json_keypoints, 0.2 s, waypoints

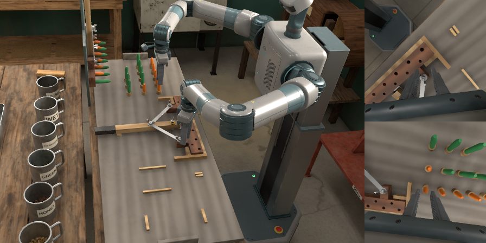R 541 -272 100, 0 0 -100, 0 -100 0, 31. L 500 139 79, 0 0 -100, 56 83 0, 36. Base. Camera 861 1321 1204, -21 -74 -64, -97 21 8
{"right": {"points": [541.1, -272.4, 219.8, 541.3, -246.9, 99.8, 541.0, -298.1, 99.9]}, "left": {"points": [499.6, 139.5, 199.5, 515.8, 162.6, 79.5, 484.5, 116.3, 79.4]}, "base": [0.0, 0.0, 0.000]}

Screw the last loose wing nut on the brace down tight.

{"right": {"points": [540.8, -272.1, 220.1, 541.1, -246.6, 100.0, 540.9, -297.8, 100.1]}, "left": {"points": [504.5, 132.7, 197.7, 521.4, 160.1, 77.8, 488.5, 105.4, 77.7]}, "base": [0.1, 0.1, 0.000]}
